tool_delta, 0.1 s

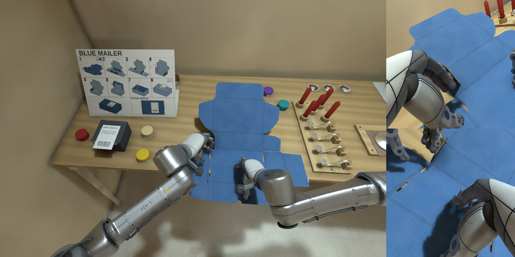R 171 719 282, -13 99 -6, 0 6 100, 104, tips 9 -10 133, 24 112 135, 7 113 135, -11 113 131. L 44 687 386, 33 94 14, -38 26 -89, 47, tips 13 -19 135, 24 -80 135, 7 -83 135, -11 -83 131. Base. Camera 743, -1 81 59, 100 1 0

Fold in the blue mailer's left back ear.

R497497515507500501499t501500500m498492504r500500500 L515488509510494495501t500500500i501499500m500500500r500500500 B500500500
